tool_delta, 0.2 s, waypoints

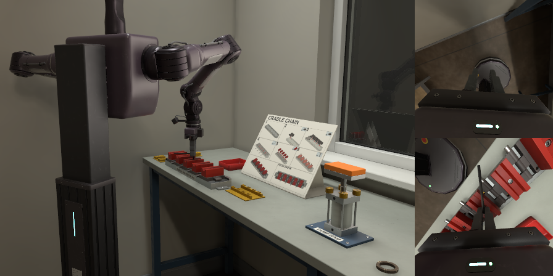R -65 371 1715, -1 100 0, 25 0 97, 4. L -516 330 1766, 0 100 0, 100 0 8, 26. Base. Camera 471, 0 17 98, 100 0 0

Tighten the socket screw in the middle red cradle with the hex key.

R500500501501500461496 L500500500 B500500500
